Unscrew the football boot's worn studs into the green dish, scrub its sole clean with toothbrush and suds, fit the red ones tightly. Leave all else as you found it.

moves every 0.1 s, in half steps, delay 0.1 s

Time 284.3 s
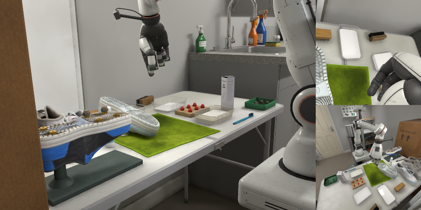C514 R494541528514595472495529596009t525545655i525588657m509562605r486557594l470556585e579466459

R439492385510504499500
R445490382512506500500
R451488384512506500500
R453486380512504503500
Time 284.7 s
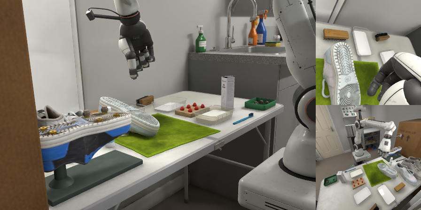C514 R480539504514597481500520598009t525545655i525588657m509562605r486557594l470556585e575466452

R460486377514504504500
R468484375515506507500
R473484376514506508500
R478482374514504511500
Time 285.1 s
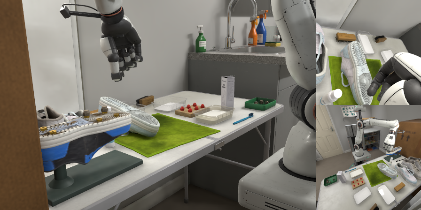C514 R470536474509599494504506600009t525545655i525588657m509562605r486557594l470556585e572466442

R483484377515504514500
R489504402512504512500
R494528433508502507500
R495542469
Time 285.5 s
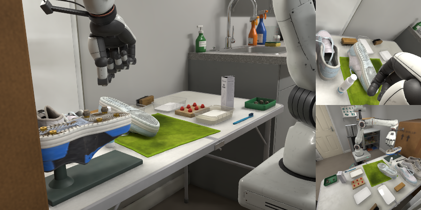C514 R466536454501600504507496600009t525545655i525588657m509562605r486557594l470556585e571467436

R500538493497500501500
R502524504
hold
hold
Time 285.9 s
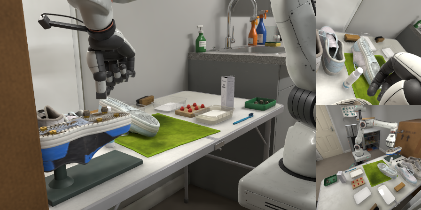C514 R466543451500600504507496600009t525545655i525588657m509562605r486557594l470556585e569467435

hold
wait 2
R503498502
hold
hold
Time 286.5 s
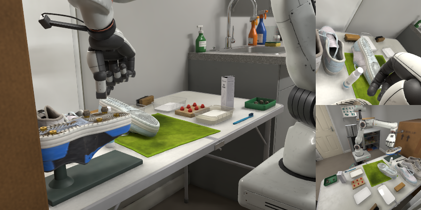C514 R466543452500600504507496600009t525545655i525588657m509562605r486557594l470556585e570467435

hold
R499518502
R495538501
R496544502
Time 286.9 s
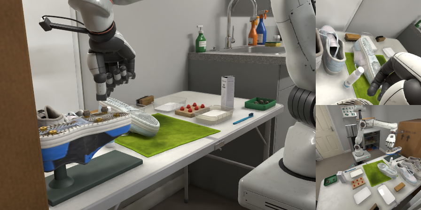C514 R465545452500600504507496600009t525545655i525588657m509562605r486557594l470556585e569467435

R499534502
R502516501
hold
hold
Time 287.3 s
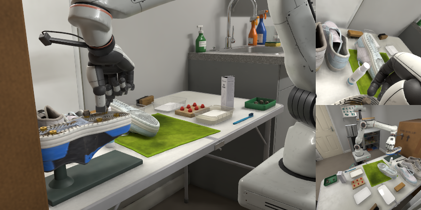C514 R465552452500600504507496600009t525545655i525588657m509562605r486557594l470556585e567468435

hold
Rt500503500i501497500
Rt500505500i501495500
Ri501494500
Rt499503500i500494500
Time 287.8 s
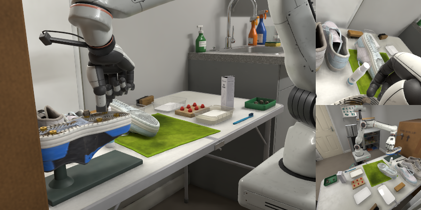C514 R465552452500600504507496600003t525549655i526584657m509562605r486557594l470556585e568468435

Rt499498500i500494500
Rt500502498i500496497l500500499
Rm500500498r500500498l500500498
Rt501505499i501495498m500500497
Rt501505499r500501497l501500498
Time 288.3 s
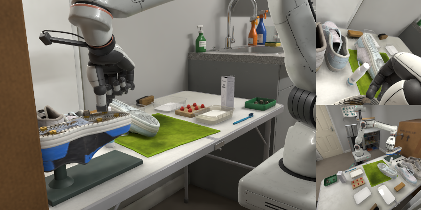C514 R465551452500600504507496600002t524548654i526582656m509562605r486557593l470556584e568468435

Ri501494498m500500498l501500498
Rt501506497i501494497m500500498r500501498
Rt501507497i501493497m500500498r500500498l500501498
R503500499500498500500
R503500499500486500500t501508496i501492496m500500498
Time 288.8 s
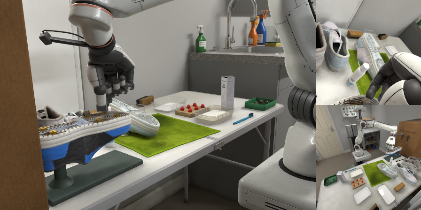C514 R465551452500600504507496600002t524549655i526581657m509562601r486558589l470556581e568468435

R502500501500472500500
R502500501500464500500t501509496i502491495r499501499l500500499
R502500501500460500500
R499500502499458502500t499510496i502490495m500500499r500500499
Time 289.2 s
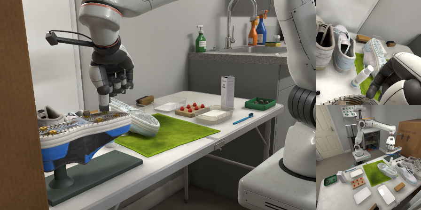C514 R465551452500600504485496599001t526549654i526581657m509562599r486558588l469557580e575465436

R499500502499458502500
R499500502499458502500t499510495i502489494m500500499r500500499l501500499
R499500502501458503500
R501500503502454501500t499512495i502488494m500500499r500501499
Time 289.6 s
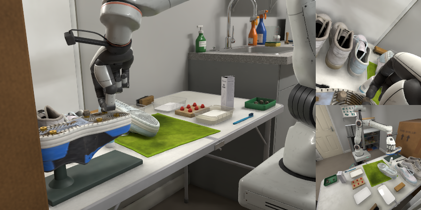C514 R465551452499600503458497591001t526549655i526581657m509562598r486558587l469557579e583463438

R501500503500450500500
R501500503499442502500t499513494i503487494m500500499r500501499l500500499
R501500503499432502500t500514493i503486493m500500499
R500500500499436502500
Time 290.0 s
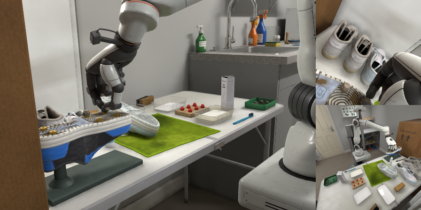C514 R464551453497600503423496564001t525549655i526581657m509562597r486559586l469557578e595461441

R500502500499444502500t500515492i502485492m500500499r500500499l501501499
R502500501499456502500
R502500501500466500500t501516492i502484492m500500499r500500498
R502500501500480500500
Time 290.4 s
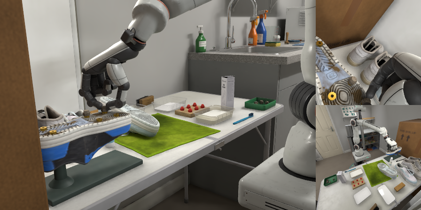C514 R464551453496600502404496529001t524549655i526581657m509562596r486559585l470558577e598460442

Rt502518491i504483491m500501499l500500499
hold
Rt502519490i503482490m500500499r499501499
R503502499498500499500m500500499
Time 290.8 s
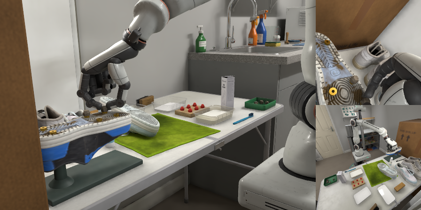C514 R464551453496600502403496523001t525550655i530580657m509563595r486559584l469558576e599460442

R501502498498490499500t502520489m500500498r500501498l500501499
R501502498498478499500t502518491i498484491m500501497r500501497l500501498
R501502498500472500500t502515492i497486492m500501497r500501497l500501497
R502502497500468500500t501514493i496488493m500501497
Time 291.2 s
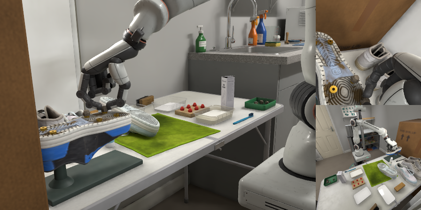C514 R464551453496600501401496515001t525550655i532580657m509563592r486560582l469559575e598460442

R503502499498466499500t502513493i498489494r500501498
R501502503498464499500t503512494i501489495
R501502503498462499500t503511494i502490495
R502502501498458499500t502511494
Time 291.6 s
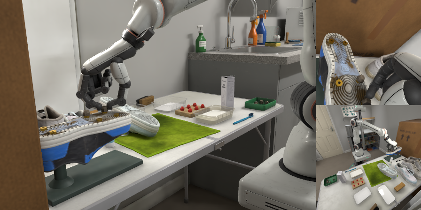C514 R463551452497600501401497490002t524549655i526581657m509564589r486561579l469559573e596461443

R502502501498454499500
R500500500497450501500i502491496
R500500500497442501500i501491496
R500500500498436499500t502511495
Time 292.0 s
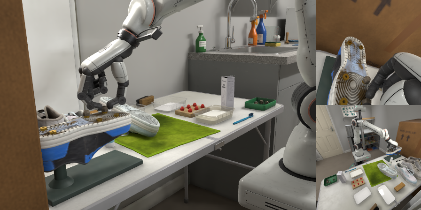C514 R463551452497600500409497458002t524549655i526581657m509564589r486561579l469559572e589461445

R500500500498428499500
R500500500498424499500
R500500500498428499500
R500500500498434496500
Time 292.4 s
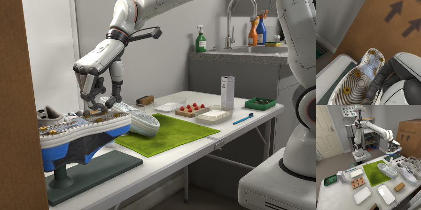C514 R463551452497600499449497414002t525549655i526581657m509564589r486561579l469559572e571467452

R500500500498458496500
hold
hold
Rt501509496i501494497
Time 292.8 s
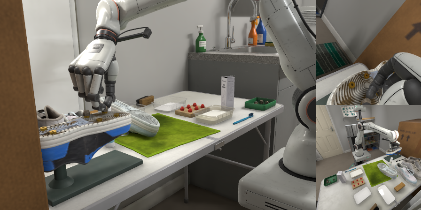C514 R463551452498600498472497404002t525549655i526581657m509564589r486561579l469559572e565470454

R502498501500504500500t500503499i500498499
R502492501500530500500t500499500i500501500
R502488501500558500500
R503488502500574500500t500497500i500502500
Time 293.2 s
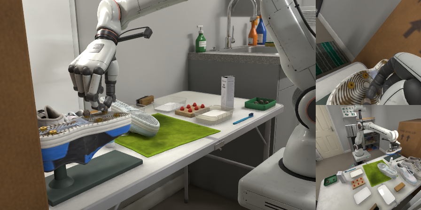C514 R463551452499600498463497407003t525549655i526581657m509564589r486561579l469559572e567469454

R505494503502580501500t500495500i499507500m500499505r500499502l500499502
R505496503501578503500t500497500m500498510r500497509l500499505
R506494501501572503500m500497511r500499507l501498504
R506496501501564503500t500501500m499500508r500499504l501498507
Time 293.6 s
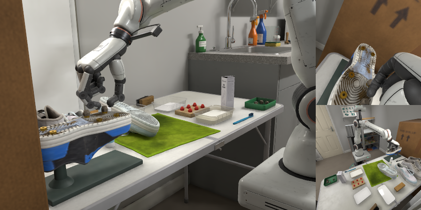C514 R463550452498600498419498442009t525544655i525587657m509563595r486559583l468558575e584463448

R504496500503556502500m499499504r500500503
R504496500503548502500m500500503l500501504
R503496499503544502500m500500503r500500503l501500502
R503498499502542501500r500500503l501500502
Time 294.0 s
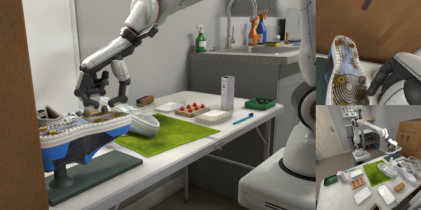C514 R463550453497600499402497482008t525545655i525589657m509561603r486559589l469556582e595461443

R503496499502538501500
R503498499502538501500m500501501r500499502l500499501
R503496499502538501500r500499502
R503498499503540499500l501499501
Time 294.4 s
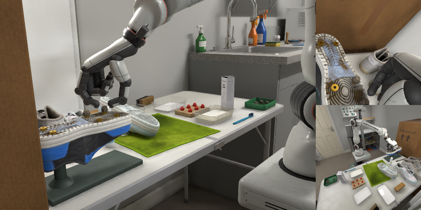C514 R464550453496600500401496512008t525545655i525589657m509561605r486558592l469556584e599460442

R504498500503542499500
R504498500503548499500
R503498499503556499500
R502498501502568501500
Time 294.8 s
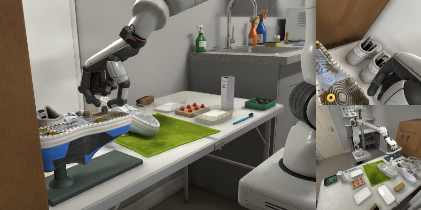C514 R464550452497600502412497548009t525545655i525589657m509562605r486557594l470555585e597460441

R502498501502580501500
R503498499503590499500
R501498498502592497500
R501500498502592497500
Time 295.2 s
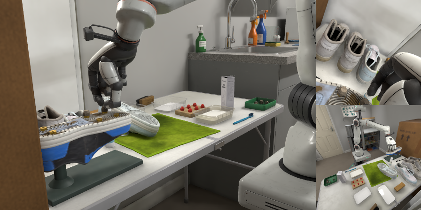C514 R465550452497600503448496586009t525545655i525589657m509562605r486557594l470555585e588462439

R502504497502594497500
R502508497501592498500
R502510497499584497500
R502508497499560497500
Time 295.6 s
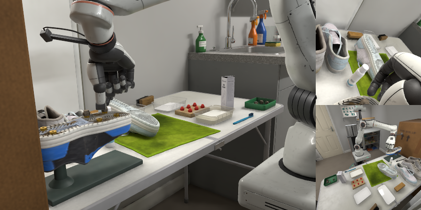C514 R465550452499600504515496599009t525545655i525589657m509562605r486557594l470555585e566469434

hold
R503500499499506497500
hold
hold
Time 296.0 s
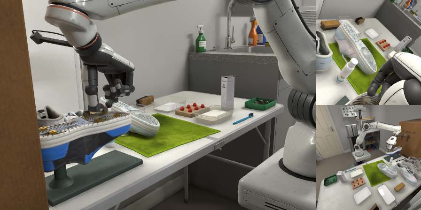C514 R465551451501600504540496591009t525545655i525589657m509562605r486557594l470555585e557474433

R502498501i500499500
Rt500505500i501494500
hold
Ri501494499
Rt499499499i500494499
